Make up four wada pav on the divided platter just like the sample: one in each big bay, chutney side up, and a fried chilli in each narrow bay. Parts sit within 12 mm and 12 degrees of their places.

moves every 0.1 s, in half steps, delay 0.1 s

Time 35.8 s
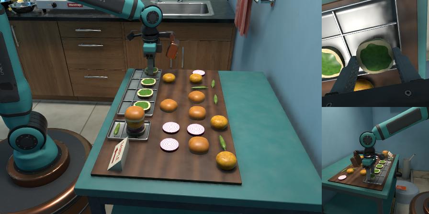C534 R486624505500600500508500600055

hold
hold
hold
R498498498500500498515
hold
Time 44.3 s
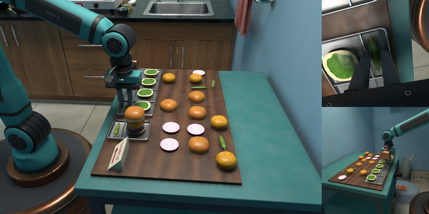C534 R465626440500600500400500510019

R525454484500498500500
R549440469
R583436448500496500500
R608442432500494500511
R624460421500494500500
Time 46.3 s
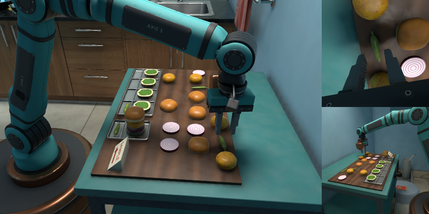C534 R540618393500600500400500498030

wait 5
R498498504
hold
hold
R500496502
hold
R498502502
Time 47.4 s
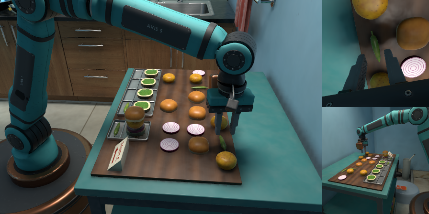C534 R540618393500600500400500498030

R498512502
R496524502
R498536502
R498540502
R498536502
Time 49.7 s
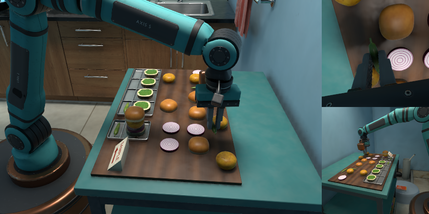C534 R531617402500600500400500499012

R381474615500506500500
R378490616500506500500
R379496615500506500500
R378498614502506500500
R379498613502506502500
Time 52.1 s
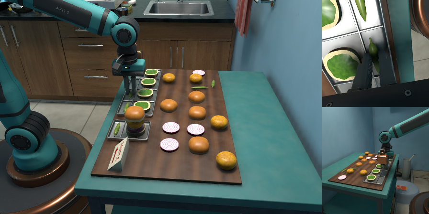C534 R467626462500600500401500511012

hold
R498498500500500500506
hold
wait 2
R498496500
R498486500
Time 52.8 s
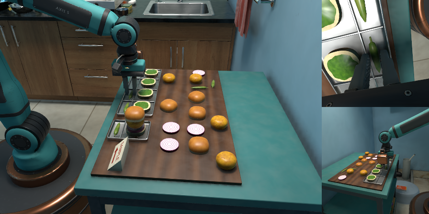C534 R467626462499600500401500511018

R500474500500502498500
R514458503500510498500
R533450507500522500509
R570454516500544500500
R603466522500566500500
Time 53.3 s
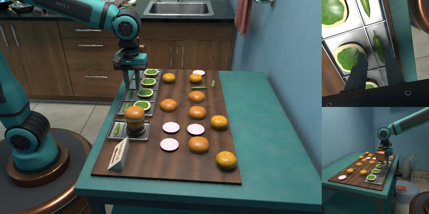C534 R471619463500600500402500518027

R629482527500584500500
R639492530500592500500
R644496530500594500500
R644498531501594497500
R644498532500594497500
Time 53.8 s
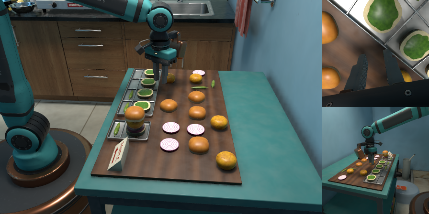C534 R498616468499600500430500572027

R642500531500594497500
R637500530501590498500
R626502526501582498500
R594506519501562498500
R559510512500540498500
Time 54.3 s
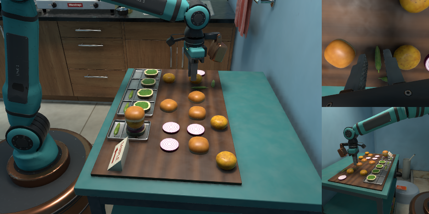C534 R528617475499600500489500599027

R526508506
hold
R502500500
R500500498500500500500
hold
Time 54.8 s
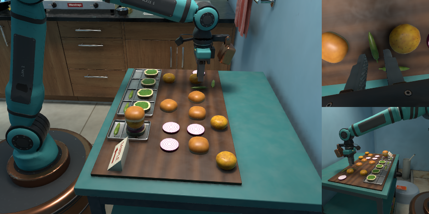C534 R533618476500600500501500600027

hold
R500506498
R502518498500498500500
R504532496
R504540496
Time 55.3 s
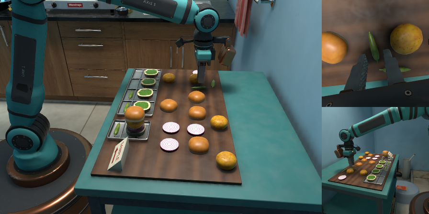C534 R534620476500600500501500600027

R500538498
R500532498
R498522500
hold
R498504500
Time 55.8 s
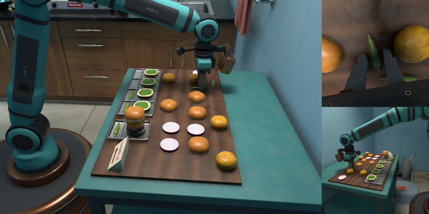C534 R534628475500600500501500600027

hold
R498498498500498500483
hold
hold
hold
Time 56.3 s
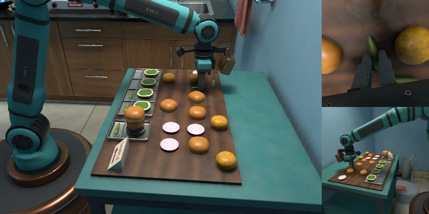C534 R534628475500600500500500600012

hold
R498498500500500498497
hold
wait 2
R496486500500502500500
R492472500500506500500
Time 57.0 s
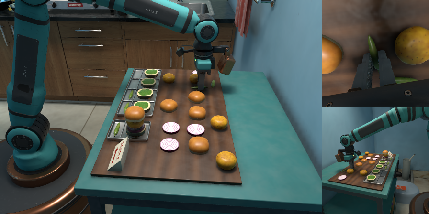C534 R534628475500600500500500600012

R470452504500522500500
R442442506500542500500
R408446511500566500500
R385456514500582500500
R373474516500592500500
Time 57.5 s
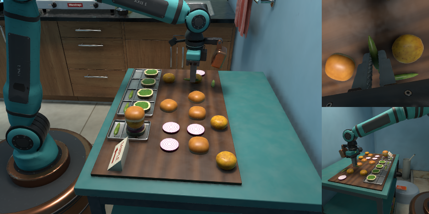C534 R524619477500600500526500596012

R369486518500596500500
R368496518501598502500
R369498516501598502500
R369498516501596501500
R370498517500596500500
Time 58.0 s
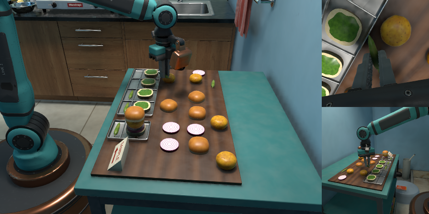C534 R497617480500600500583500556012

R370504518500592500500
R380514514499588502500
R404526512500568502500
R437536507500546502500
R468538504500524502500
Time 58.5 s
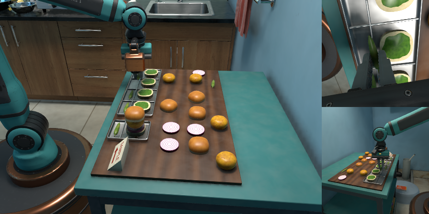C534 R472620483500600500600500497012

R486534501
R494522501
R498512500
hold
hold
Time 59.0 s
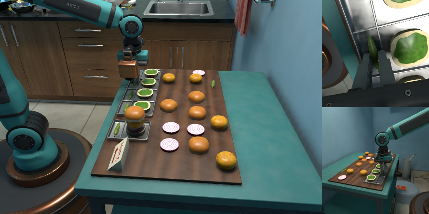C534 R470626484500600500599500490012

hold
R498498500500500498507
hold
R498496500
hold
R498494500
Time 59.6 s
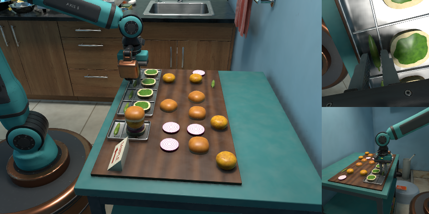C534 R470626484500600499599500490019

R500486500
R506472499
R532452499502502500500
R566438499
R606436499500506500500
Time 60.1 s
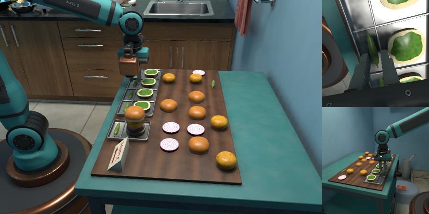C534 R471622484500600500599500490019

R637444499500506500511
R655462498500508500500
R661480498500508500500
R661494498500508500500
R661498498500508500500
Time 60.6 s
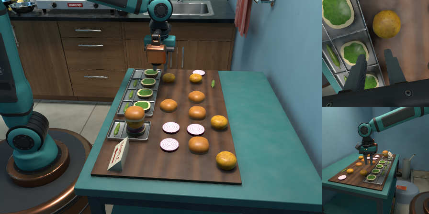C534 R499612484500600500599500485030

R662500498500508498500
R660502499500508498500
R654514498500508498500
R642526498500508498500
R608532498
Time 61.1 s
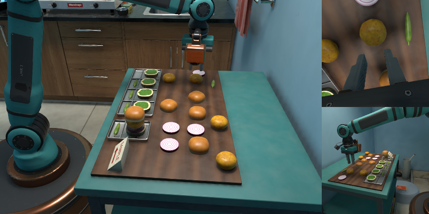C534 R533612483500600500598500479030

R569530499
R531518499
hold
hold
hold
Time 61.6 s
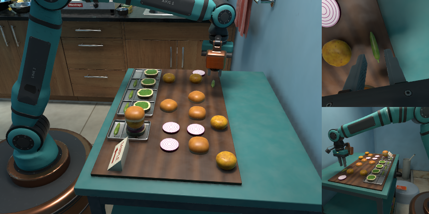C534 R548618483500600499597500477030

hold
hold
hold
R500496498
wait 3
R495508497
R495518495
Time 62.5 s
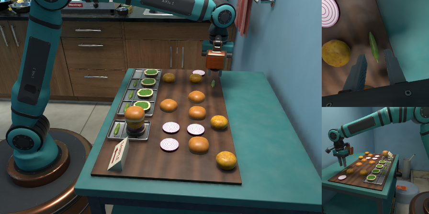C534 R549618483500600499597500477030

R495532495
R495538495
R495540497
R497534497502502500500
R498522499
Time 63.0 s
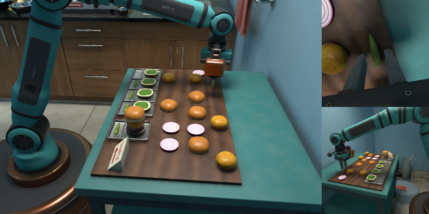C534 R548626482500600500597500477030

R498512499
R498504500500500500500
hold
R498498499500500500480
hold
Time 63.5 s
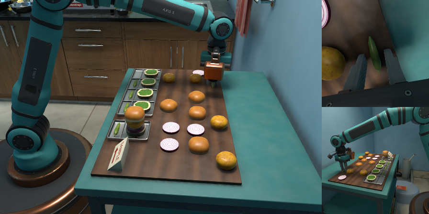C534 R548628483500600500597500476030

R498496499500500500500
hold
hold
R500498498500500500497
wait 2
R496484501
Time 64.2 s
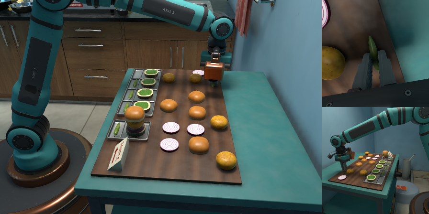C534 R548628482500600500597500476012

R490470502
R469446509500498500500
R442432516500496500500
R402422528500494500500
R371426538500494500500
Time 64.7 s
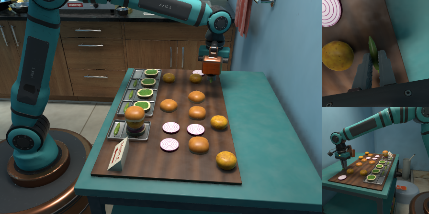C534 R544621484500600500597500477012

R352442543500494500500
R346462545500492500500
R346482546500492500500
R346494546500492502500
R344508547500492502500
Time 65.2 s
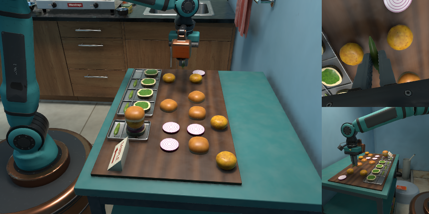C534 R515611492501600500598499482012

R345522544500492502500
R347538544500492502500
R355550543502492502500
R381556534
R414554525502496500500
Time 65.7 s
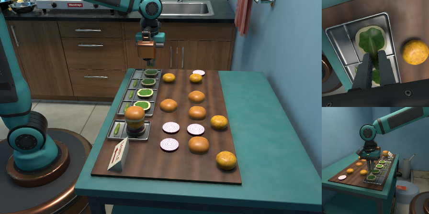C534 R483616502500600500599500488012

R451544514
R477532507
R492520501
R498512500
hold
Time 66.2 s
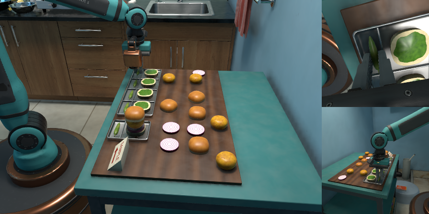C534 R472625506500600500599500490012

hold
hold
R498496498500500500507
hold
hold
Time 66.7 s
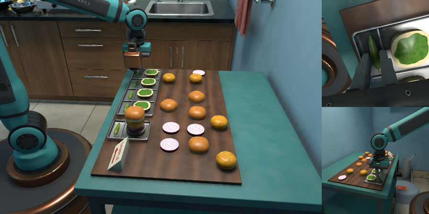C534 R472626506500600500599500490019

hold
R500496500
R500488500
R500476500
R510460499500494500500
R528452499500486500500
R564454502500468500500
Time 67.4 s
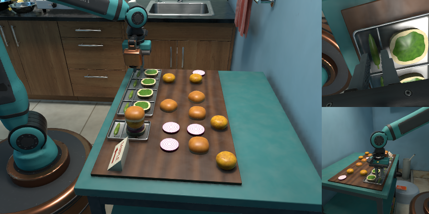C534 R472623506500600500600500490019

R598464503500450500540
R626478504500436500540
R640490503500428500532
R645496504500426500500
R648496504501426498500
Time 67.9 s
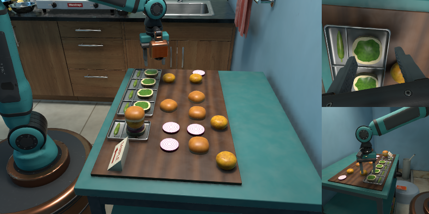C534 R492616506499600500597501525064

R649498504499426497500
R647498504499426497500
R639500504499428497500
R625502503501436498500
R592506501501452499500
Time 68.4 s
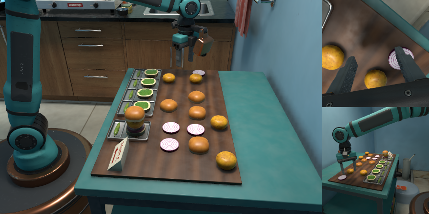C534 R524616507499600500569501572064

R557510501502470499500
R526508499
hold
hold
hold
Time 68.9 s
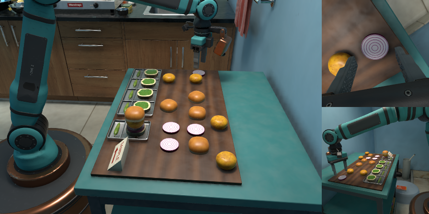C534 R537618508500600500551500586064

hold
R497506499
R497518499
R496534500
R497542499
R497540499
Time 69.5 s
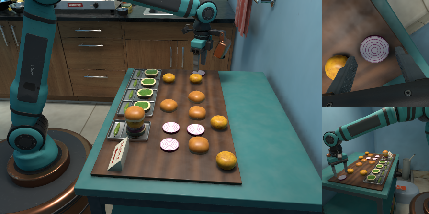C534 R537622508500600500551500586064

R496534498
R497520499
R496512498
hold
R499500498
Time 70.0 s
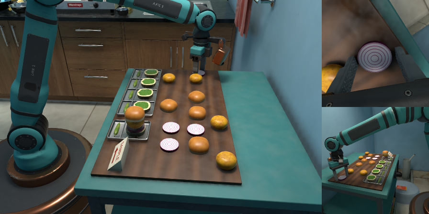C534 R537628508500600500551500586064

hold
R499496498499500498485
hold
hold
hold
hold
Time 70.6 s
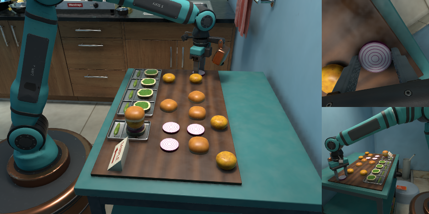C534 R537628508500600500551500586051

hold
R497486499
R496472500
R483452499
R461442497
R421446493
R384456492
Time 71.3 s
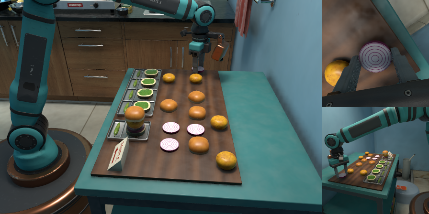C534 R535623508500600500551500586051

R355472491501500502500
R342486489
R338496489
R342500489
R363508493
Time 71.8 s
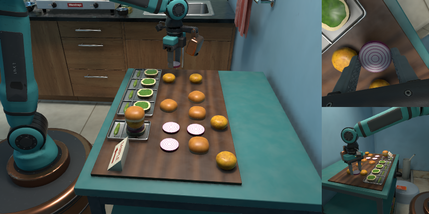C534 R506617506500600500551500586051

R394518493
R435528497
R468530498
R490522499
R497512499
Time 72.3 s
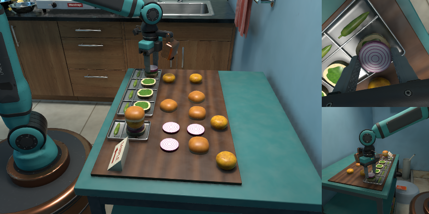C534 R486621505500600500551500586051

R497504499
hold
hold
hold
R499498498500500500516
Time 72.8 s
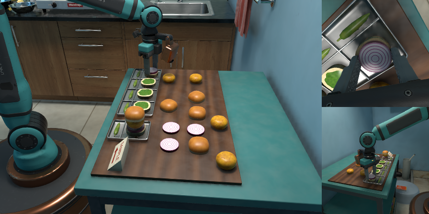C534 R486623505500600500551500586051

R499496498
hold
R497496499
R497496499
R498486497
R501474490
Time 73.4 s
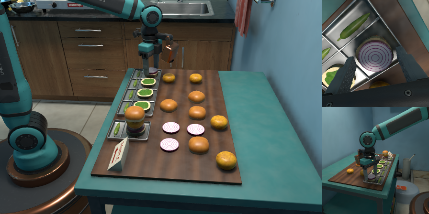C534 R486623505500600500551500586067

R510460466
R522452436
R536456400
R547468375
R552482360
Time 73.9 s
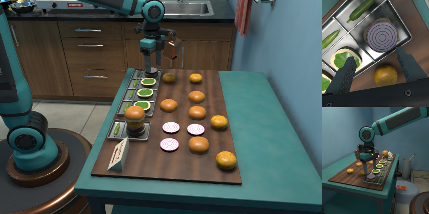C534 R489616496500600500551500586067

R553492354
R554498352
R554498352
R553498350
R554498352
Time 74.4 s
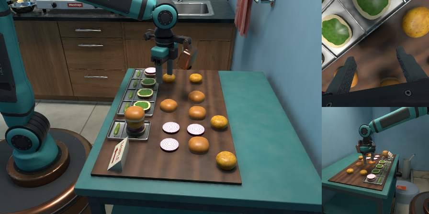C534 R500614466499600501551499586067

R554498352
R554500352
R554500352
R553502354
R552506360
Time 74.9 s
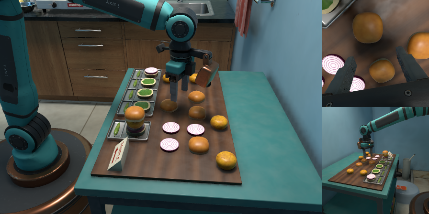C534 R512614435499600501551499586067

R547512372
R535518402
R522522438
R510516473
R504506491
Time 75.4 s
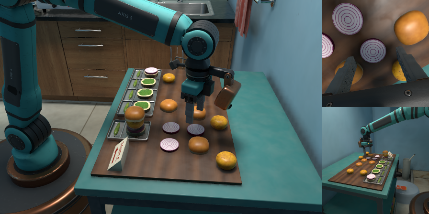C534 R521617411499600501551499586067

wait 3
R498498501
hold
hold
R498498504
hold
hold
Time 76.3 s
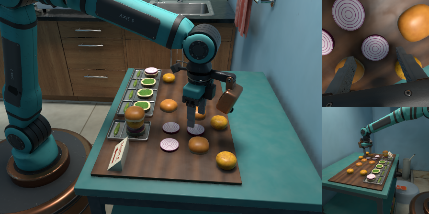C534 R522618409500600500551500586067

hold
hold
R500508500499500498494
R500520500
R502534499
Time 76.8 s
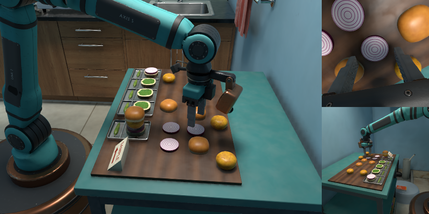C534 R522619410500600500551500586061

R501540497
R499540498
R497534499
R498522501
R499512503
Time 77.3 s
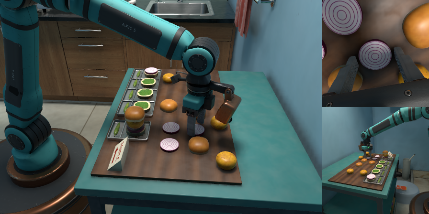C534 R522627409500600500551500586061

R499504503
hold
R498498501
R498498501500500500488
hold
